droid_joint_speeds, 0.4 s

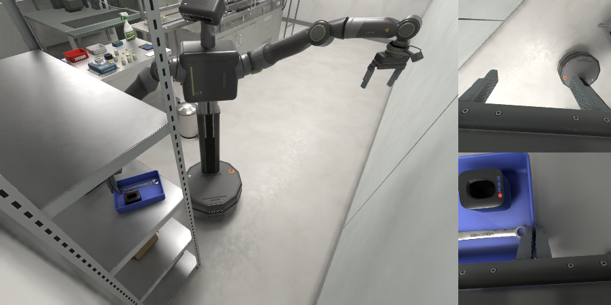R joints 13 54 93 58 -79 -7, 537 -482 982, 41 10 -91, 23 -97 0, 4. L joints -50 146 25 -18 103 139, 471 641 1378, 0 0 -100, 0 -100 0, 110. Torso joints 807. Camera 1185 -112 1810, -69 15 -71, 18 98 3

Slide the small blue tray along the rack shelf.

[-0.32, -0.01, 0.66, -0.13, -0.06, 0.41, 1.00, -0.01, 0.00, -0.01, 0.00, 0.00, 0.00, 0.00, 0.000]
